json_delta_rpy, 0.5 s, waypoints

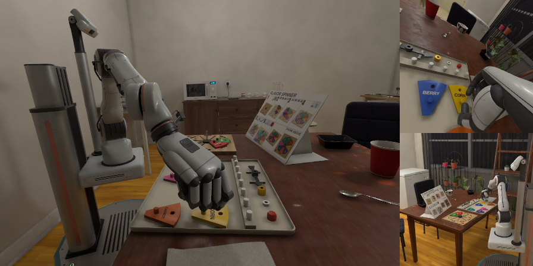R 327 -655 36, 0 1 -100, 66 -75 -1, 11, tips 24 44 155, 25 90 157, 9 62 105, -14 57 94, -30 55 84. Base. Camera 214 -1045 336, 27 93 -26, 96 -29 -4

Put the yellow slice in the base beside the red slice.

{"arm": {"position": {"x": 3.7, "y": 0.3, "z": -24.2}, "rotation": {"roll": -0.1, "pitch": 0.0, "yaw": 0.0}, "thumb": {"thumb_x": -0.4, "thumb_y": -0.4, "thumb_z": 0.0}, "index": {"index_x": -0.9, "index_y": 0.2, "index_z": 0.1}, "middle": {"middle_x": -0.2, "middle_y": -0.5, "middle_z": 0.0}, "ring": {"ring_x": -0.1, "ring_y": 0.0, "ring_z": -0.6}, "little": {"little_x": 0.3, "little_y": 0.0, "little_z": 0.0}}}
